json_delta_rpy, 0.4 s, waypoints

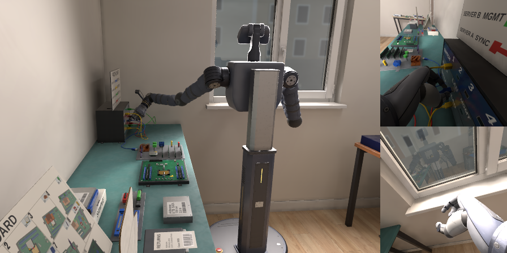R 510 -203 298, 35 74 -58, 90 -43 0, 17, tips 15 25 124, 15 69 125, 6 44 74, -10 40 66, -21 39 60. L 460 703 119, 1 67 -74, 100 -3 -1, 1, tips 17 -36 123, 17 -59 124, 6 -45 63, -11 -43 56, -22 -42 51. Base. Camera -1548 650 577, 95 -17 -25, -18 -98 1

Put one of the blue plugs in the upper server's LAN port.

{"right": {"position": {"x": 0.2, "y": 1.5, "z": 0.2}, "rotation": {"roll": -0.1, "pitch": 0.0, "yaw": 0.0}, "thumb": {"thumb_x": 0.2, "thumb_y": 0.1, "thumb_z": 0.0}, "index": {"index_x": -0.1, "index_y": -0.2, "index_z": -0.5}, "middle": {"middle_x": 0.0, "middle_y": 0.2, "middle_z": 0.1}, "ring": {"ring_x": -0.1, "ring_y": 0.0, "ring_z": -0.5}, "little": {"little_x": 0.5, "little_y": -0.1, "little_z": -0.7}}, "left": {"position": {"x": 2.0, "y": 11.1, "z": -0.6}, "rotation": {"roll": 0.1, "pitch": -0.1, "yaw": 0.0}, "grip": 0.00, "thumb": {"thumb_x": 5.5, "thumb_y": -27.0, "thumb_z": -12.1}, "index": {"index_x": 4.4, "index_y": 26.9, "index_z": -14.0}, "middle": {"middle_x": 0.0, "middle_y": -0.1, "middle_z": 0.0}, "ring": {"ring_x": -0.2, "ring_y": -0.4, "ring_z": -0.3}, "little": {"little_x": 0.7, "little_y": 0.9, "little_z": 0.5}}}
